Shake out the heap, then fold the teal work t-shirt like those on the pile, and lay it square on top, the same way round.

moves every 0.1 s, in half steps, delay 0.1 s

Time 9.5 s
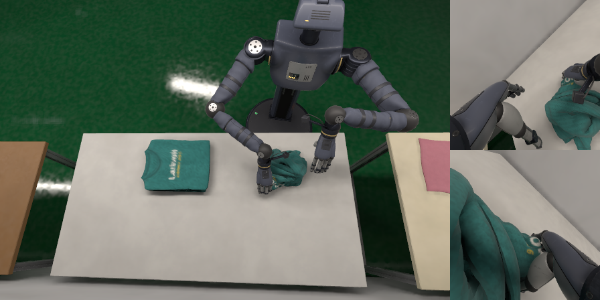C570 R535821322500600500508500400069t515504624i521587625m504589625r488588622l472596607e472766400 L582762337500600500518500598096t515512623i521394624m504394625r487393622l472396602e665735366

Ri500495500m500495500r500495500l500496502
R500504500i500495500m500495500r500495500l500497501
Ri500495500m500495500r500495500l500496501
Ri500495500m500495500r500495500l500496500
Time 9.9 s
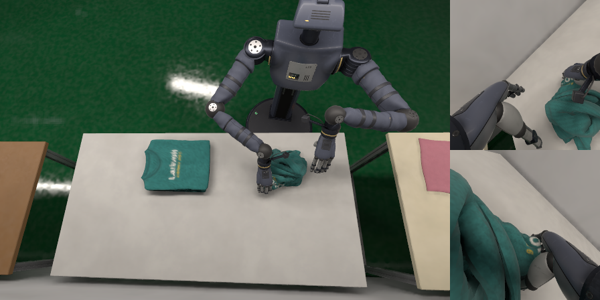C570 R535821322500600500508500400061t514506624i521581625m504583625r488582622l473589609e472766400 L582762337500600500518500598096t515512623i521394624m504394625r487393622l472396602e665735366

Rt501504500i500495500m500495500r500495500l500498500
Rt501500500i500495500m500495500r500495500l499501499
Rt501499500i500495500m500495500r500495500
Ri500495500m500495500r500495500l499503498
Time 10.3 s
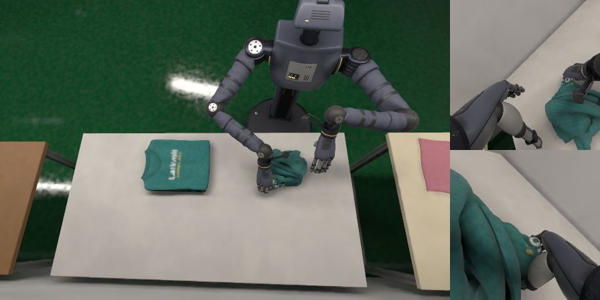C570 R535821322500600500508500400055t514506624i521574625m504577625r488576622l473583611e472766400 L582762337500600500518500598096t515512623i521394624m504394625r487393622l472396602e665735366

Ri500495500m500495500r500495500l499503498
Ri500495500m500495500r500495500l499508498
Ri500495500m500495500r500495500
R499502502i500495500m500495500r500495500
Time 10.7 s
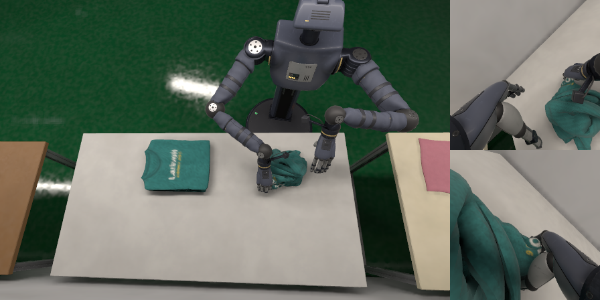C570 R535821322500600500508500400050t515505624i521568625m504571625r488569622l473586610e472766400 L582762337500600500518500598096t515512623i521394624m504394625r487393622l472396602e665735366

Ri500495500m500495500r500495500
R500504500i500494500m500495500r500495500
Ri500494500m500495500r500495500
Ri500494500m500495500r500495500
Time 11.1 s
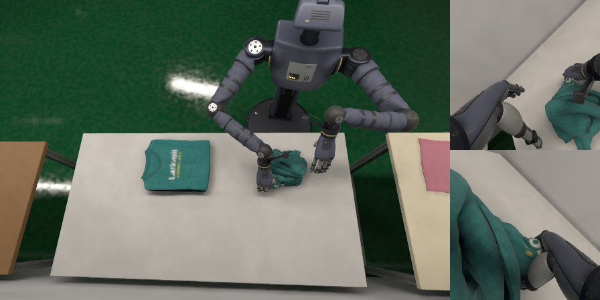C570 R535821322500600500508500400043t515505624i521561626m504564625r488562622l472590609e472766400 L582762337500600500518500598096t515512623i521394624m504394625r487393622l472396602e665735366

Ri500494500m500495500r500495500
Ri500494500m500495500r500495500
R499502502i500493500m500495500r500495500
Ri500493499m500494500r500495500
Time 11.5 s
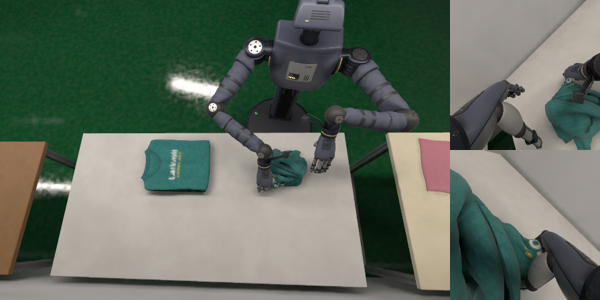C570 R535821322500600500508500400037t515505624i521555626m504558626r488556622l472590609e472766400 L582762337500600500518500598096t515512623i521394624m504394625r487393622l472396602e665735366

Ri500492498m500494500r500495500
R500502500m500494499r500495500
Rm500494500r500495500
Rm500495500r500496500
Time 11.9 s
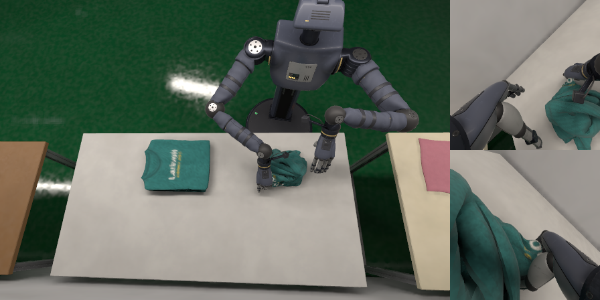C570 R535821322500600500508500400030t515505624i521548625m504551626r488550622l472590609e472766400 L582762337500600500518500598096t515512623i521394624m504394625r487393622l472396602e665735366

Rt500504500i500501500m500497500
Rt501518499i499494498m500497498
Rt502534495i498485493m500493495l501499500
Rt503546488i497479489m501488494l501498501
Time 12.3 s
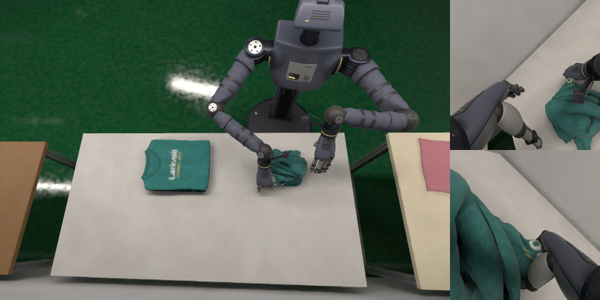C570 R535821322500600500508500400011t516518624i520543623m504546624r488547622l472590609e472766400 L582762337500600500518500598096t515512623i521394624m504394625r487393622l472396602e665735366

Rt503537488
Rt503534488l500498501
R500504500
Rt504535487
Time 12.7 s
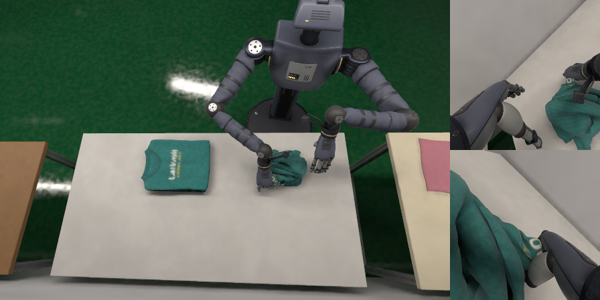C570 R535821322500600500508500400004t515524623i521543623m504544624r488547622l472588610e472766400 L582762337500600500518500598096t515512623i521394624m504394625r487393622l472396602e665735366

Rt504536486l500501500
hold
R500502500
hold
R500504500
hold
hold
hold
hold
R500502500
hold
hold
hold
R500504500
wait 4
R500502500
hold
hold
hold
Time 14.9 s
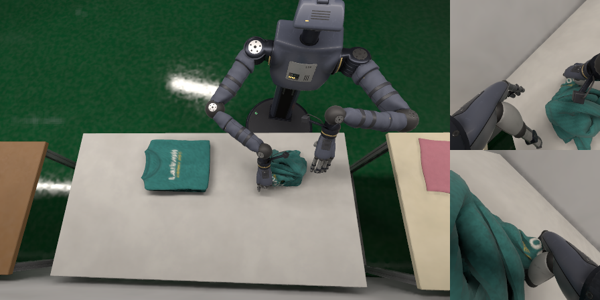C570 R535821322500600500508500400004t516525624i521544623m504544624r488547622l472588610e472766400 L582762337500600500518500598096t515512623i521394624m504394625r487393622l472396602e665735366

R500504500
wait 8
R500490500 L508500493502502505500
R500472500 L520500488504502514500
R501452498m501492495 L533502482504502521500
R503438499 L542502478505504528500
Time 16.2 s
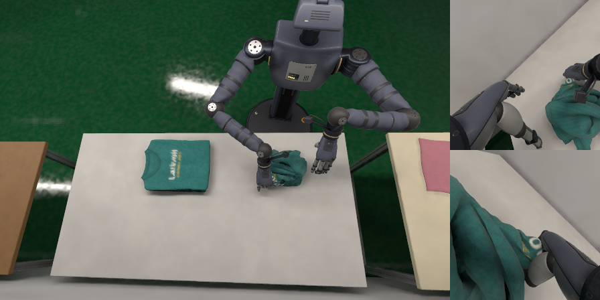C570 R535818322500600500508500400004t516525624i521544623m504544624r488547622l472588610e471763399 L584763335493600502519499598096t515512623i521394624m504394625r487393622l472396602e672738369

R503432499 L542502478506504531500
R500432500 L541504477506504531500
R500432500498500499500e494466494 L538504478507504529500
R500432500496500500500e493466496 L536506477507504529500
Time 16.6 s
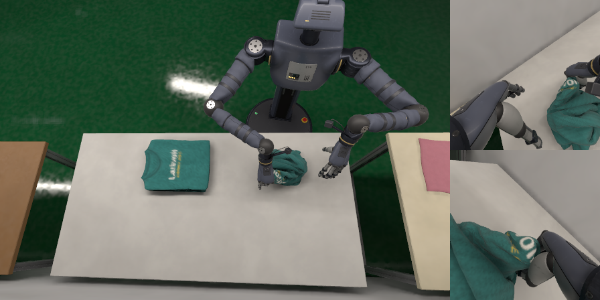C570 R535803322500600500508500400004t516525624i521544624m504544624r488547622l472588610e470757398 L593763330472596507522500597096t515512623i521394624m504394625r487393622l472396602e686744379

R499434502491500500500e491470500 L533506477507504529500
R501434503489500499500 L532506476508504527500
R500434500488500498500 L532508476509502525500
R502434501488500498500 L531510478509502525500
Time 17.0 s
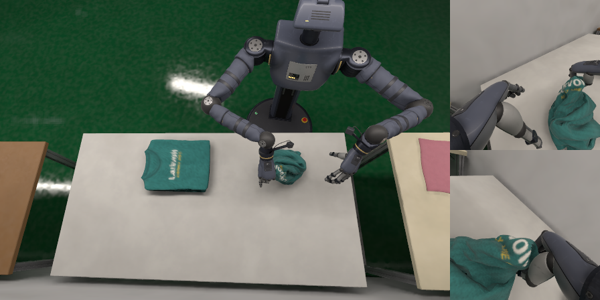C570 R535787322501600491508491401004t516525624i521544624m504544624r488547622l472588610e468751399 L600764325451586514526499597096t515512623i521394624m504394625r487393622l472396602e693748387

R501434503487500499500 L529512477508502527500
R501434503488500500500i497482490 L529512477508504527500
R502434501489500499500 L529512477509504528500
R501434498488500498500e495470502 L526514478509502528500
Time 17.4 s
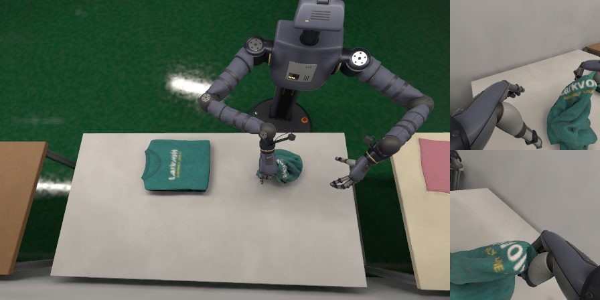C570 R536774322501599483508483402004t516526623i521545624m504544624r488547622l472588610e467747399 L605766321437575520528499596096t515512623i521394624m504394625r487393622l472396602e696751392

R500434500488500498500 L526516478508502527500
R501434503487500499500 L525516480509502525500
R502434501488500500500 L523516479509502525500
R502434501489500499500 L522518478508504527500
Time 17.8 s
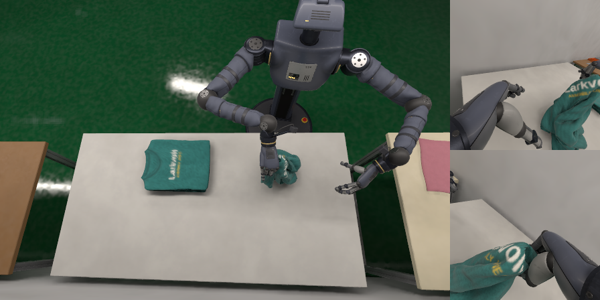C570 R536758322502596472508472404004t516526623i521545624m504544624r488547622l472588610e466741399 L611769316422557526531498595096t515512623i521394624m504394625r487393622l472396602e697756394

R502436501488500498500 L522520478508504527500
R502434501487500499500 L519520479508502527500
R502434501487500499500e502470501 L515520481508502527500e485528494
R503436499488500498500e502468501 L515520481509504525500
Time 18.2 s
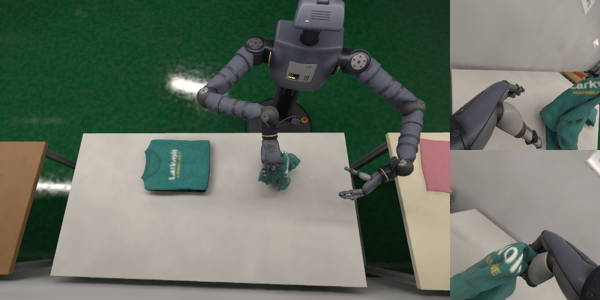C570 R536745321503593464507464407004t516526623i521545624m504545624r488547622l472588610e466735399 L614772312414540530533500594096t515512623i521394624m504394625r487393622l472396602e694763393

R502450501489500499500e502476501 L511516485507504520500
R502464501494500499500e503486499 L506512490506502515500
R500480500e504494497 L503506495502500508500
hold
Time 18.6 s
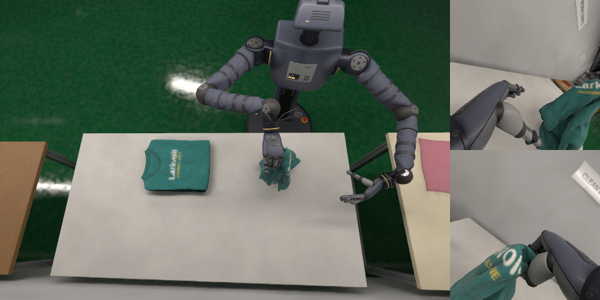C570 R537735321504591458507458409004t516526623i521545624m504545624r488547622l472588610e466732399 L616775309410526534535500594096t515512623i521394624m504394625r487393622l472396602e691768391

hold
hold
hold
hold
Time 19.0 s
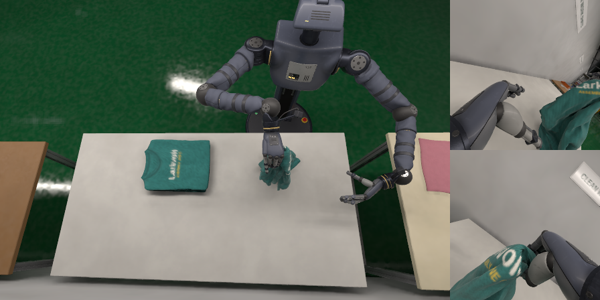C570 R537735321504591458507458409004t516526623i521545624m504545624r488547622l472588610e466732399 L616775309409526534535500594096t515512623i521394624m504394625r487393622l472396602e691768391

hold
hold
hold
hold
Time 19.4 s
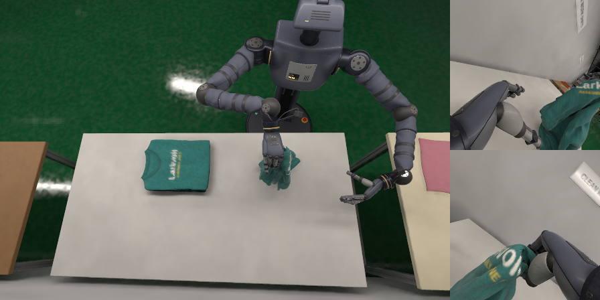C570 R537735321504591458507458409004t516526623i521545624m504545624r488547622l472588610e466732399 L616775309409526534535500594096t515512623i521394624m504394625r487393622l472396602e691768391

hold
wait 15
L500498500
R499492502e500494500 L500492500e500494500
R499480502e500480500 L500480500e500482500
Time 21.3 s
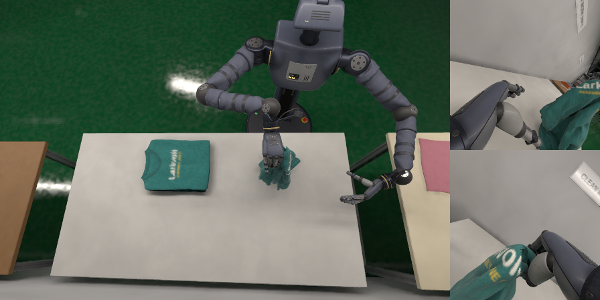C570 R537735321504591458507458409004t516526623i521545624m504545624r488547622l472588610e466731399 L616775308409526534535500594096t515512623i521394624m504394625r487393622l472396602e691767391

R502466501e500466500 L502466501e500468500
R502454501e501458498 L501456503e502458501
R499446502e501454498 L499450502e502456501
R499452502e500458500 L500454500e500458500
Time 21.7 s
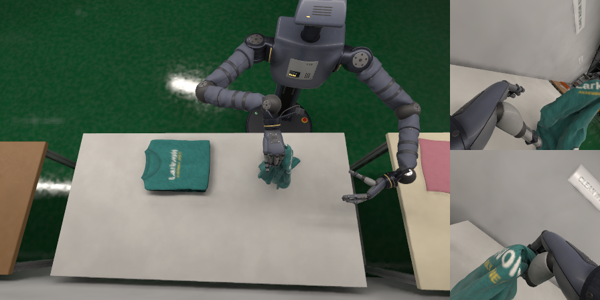C570 R537725321504591458507458409004t516526623i521545624m504545624r488547622l472588610e467723399 L616765309409526533535500594096t515512623i521394624m504394625r487393622l472396602e691759391

R500456500e500458500 L500456500e500458500
R500460500e500458500 L500458500e500458500
R500458500e499458502 L500460500e500458500
R499460502e499460502 L500462500e500460500
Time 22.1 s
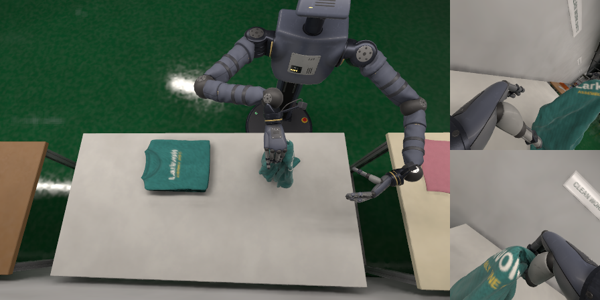C570 R537716321504591458507458409004t516526623i521545624m504545624r488547622l472588610e467714399 L616756309409526534535500594096t515512623i521394624m504394625r487393622l472396602e691750391

R499462502e500462500 L500462500e500462500
R500462500e500464500 L499462502e500462500
R500460500e500462500 L499460502e500462500
R500460500e500462500 L500462500e500462500
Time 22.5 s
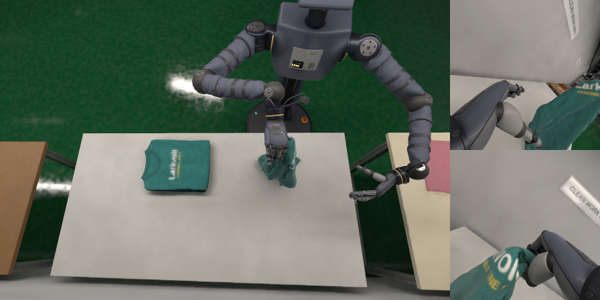C570 R537708321504591458507458409004t516526623i521545624m504545624r488547622l472588610e467705399 L616747309409526534535500594096t515512623i521394624m504394625r487393622l472396602e691741391

R501464503e499464502 L502466501e500464500
R501476503e496470503 L502476501e497470501
R500490500 Le497484501
hold
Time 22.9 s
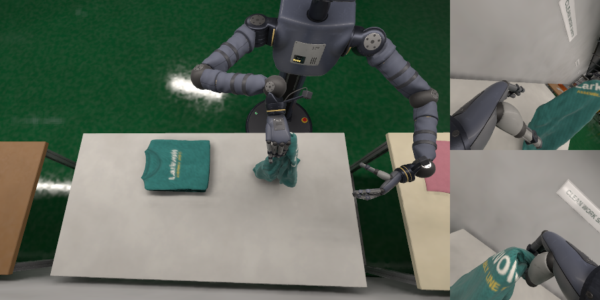C570 R537702321504591458507458410004t516526623i521545624m504545624r488547622l472588610e466699399 L617742309409526534535500594096t515512623i521394624m504394625r487393622l472396602e691735391

R500500500500500500500
hold
hold
L499498502
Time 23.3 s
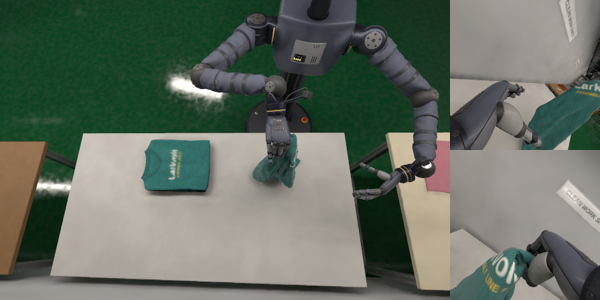C570 R537703321504591458507458410004t516526623i521545624m504545624r488547622l472588610e466699399 L616743308409526534535500594096t515512623i521394624m504394625r487393622l472396602e691735391

hold
hold
hold
R500496504497494501500 L497500501t500493501i500507501m500508500r500508500l500505503
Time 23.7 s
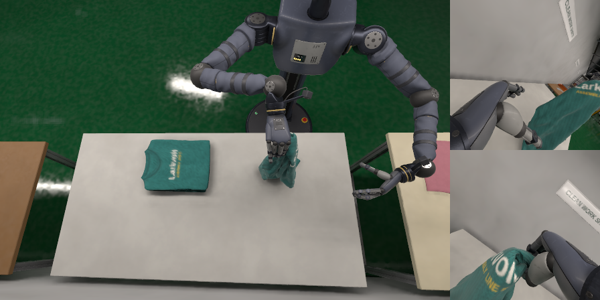C570 R537702321504591458507458410004t516526623i521545624m504545624r488547622l472588610e466699399 L616743309409526534535500594096t515512623i521394624m504394625r487393622l472396602e691735391

R501490507496488503500 L495500504500502500500t500489501i500512501m500512500r500512500l500509505
R499486511496482503500 L492502507502504501500t500488501i500513501m500512500r500512500l500509504
R498482512495476504500 L492502507501504503500t500488500i500511500m500512500r500512500l501510504
R497482514494474503500 L490504506501504503500t500497500i500500499m500501500r500506500l501505502
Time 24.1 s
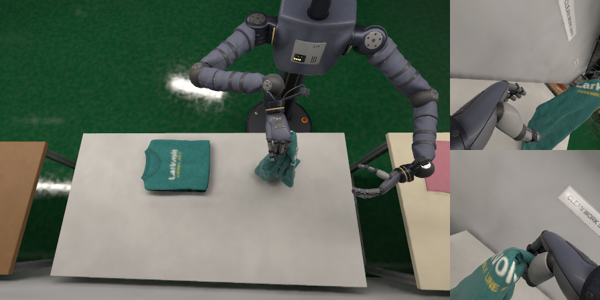C570 R537700323506590456517456412004t516526623i521545624m504545624r488547622l472588610e463700402 L615743309410525535537500593078t515500624i521408626m504406625r488406622l472405607e690736391

R499480513494474503500 L490504506500504500500t500489500i500505500m500503500r500506500l500505502
R499480513494474503500 L489504508500506500500t500496500i500503500m500504500l500505501
R499480513494474503500 L489504508501506503500t500496500i500506500m500505500r500504500
R499480513495474504500 L490504506501504503500m500505500r500502500
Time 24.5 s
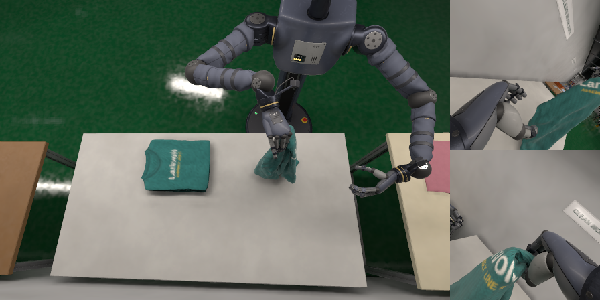C570 R537696325512588453536452420004t517527623i521546624m504545624r488547622l472588610e459701406 L613744311411524539540500592063t515491625i521413625m504412625r488413622l473413609e689737390

R499480513495474504500 L492504507502504501500t500486499i500507500
R499478513494474503500 L492504507500504500500t500499500i500501500
R499480513494474503500 L490504506500504500500i500499500
R499482513493474505500 L490504506501506503500
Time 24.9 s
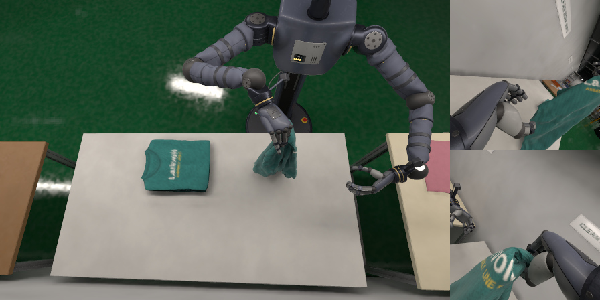C570 R537692328519586453552450431003t517527623i521546624m504545624r488547622l472588610e457701408 L611745312412523541543500590054t515486624i521418625m504416625r488415622l473414609e688738390

R498482512494474506500 L490504506t500503500
R498482512495474504500 L490504506502504501500
R499480513494474503500 L492504507500504500500
R499480513494474503500 L492504507500504500500
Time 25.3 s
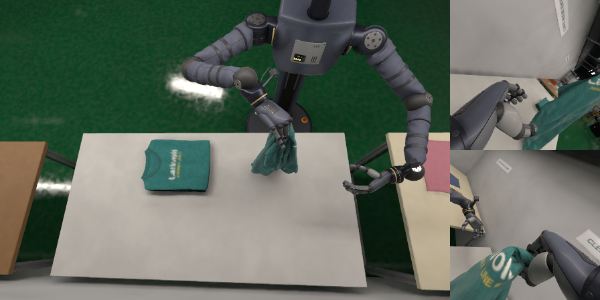C570 R537688331526584453568449447003t518527623i521546624m504545624r488547622l472588610e456702409 L609746314413522545546500589059t515490624i521416625m504416625r488415622l473414609e686739389

R501480514495474504500e501500498 L489504508502506501500
R500480512495474504500e506494494 L489504508501506503500
R500482512494472506500 L490504506499504502500
R499482513494472506500 L490504506502504501500
